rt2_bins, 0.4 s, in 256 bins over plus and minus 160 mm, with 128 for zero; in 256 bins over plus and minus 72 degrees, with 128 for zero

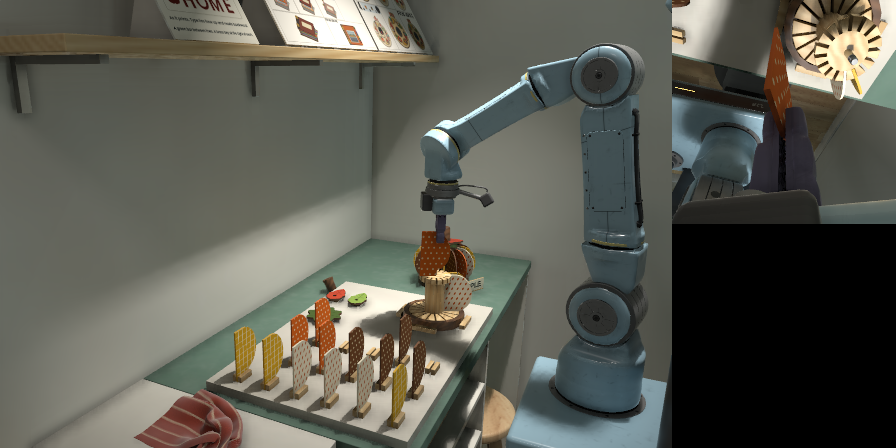R 395 -63 237, 1 1 -100, 47 -88 0, 2. Base. Camera 47 1084 581, 45 -86 -26, -89 -46 0

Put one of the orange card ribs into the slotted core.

0 89 86 128 128 128 87 255 128 128 128
